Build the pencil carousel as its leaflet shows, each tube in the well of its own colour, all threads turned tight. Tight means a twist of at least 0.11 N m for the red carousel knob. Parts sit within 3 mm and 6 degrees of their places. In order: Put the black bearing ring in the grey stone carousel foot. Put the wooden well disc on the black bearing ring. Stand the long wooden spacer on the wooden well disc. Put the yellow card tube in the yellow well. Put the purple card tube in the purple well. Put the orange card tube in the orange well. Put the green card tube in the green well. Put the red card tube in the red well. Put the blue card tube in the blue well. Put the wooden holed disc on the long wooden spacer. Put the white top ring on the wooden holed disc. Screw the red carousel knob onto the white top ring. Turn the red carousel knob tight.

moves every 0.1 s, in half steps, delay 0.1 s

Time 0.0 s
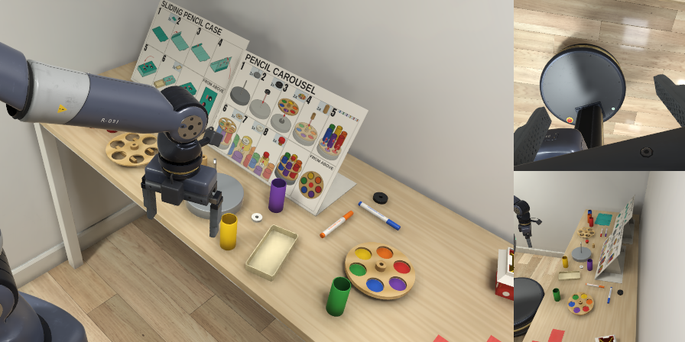C539 R479665410500600501595500468110e417564370

hold
B502498498
B506492493
B513484486
B519475479
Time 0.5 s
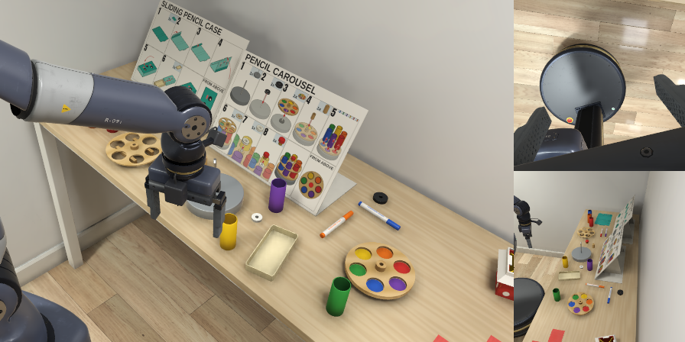C539 R481664410501600501594500467110e418564371

B524468473
B529461468
B533456463
B536451459
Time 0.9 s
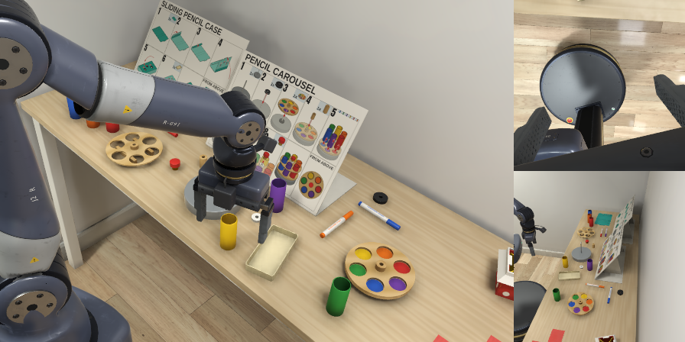C539 R504664408501600501591500459110e436564374

B538449456
B540446454
B539446454
B539446454
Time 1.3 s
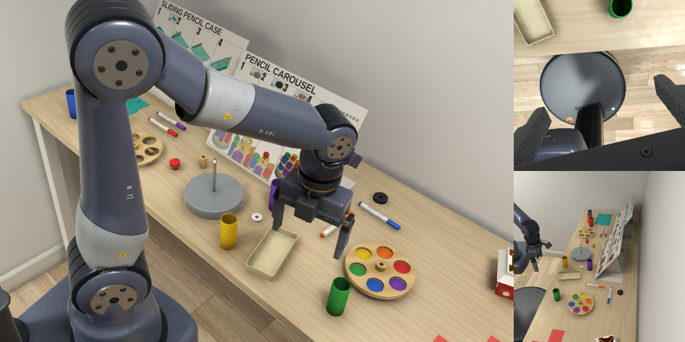C539 R539665403500600501585500447110e465564378

B538447456
B535452460
B532456463
B528463468
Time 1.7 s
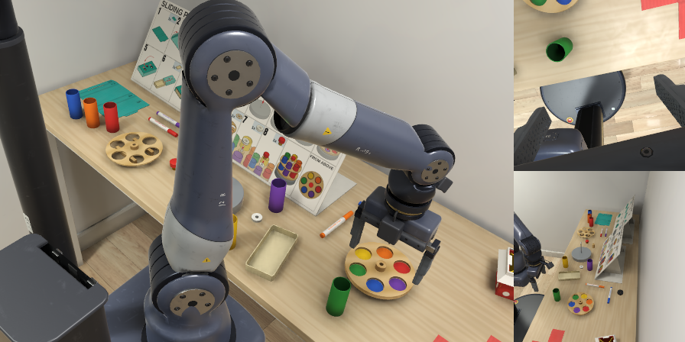C539 R571665392500600501577500437110e495564377

B524469474
B518477480
B512484486
B506493493
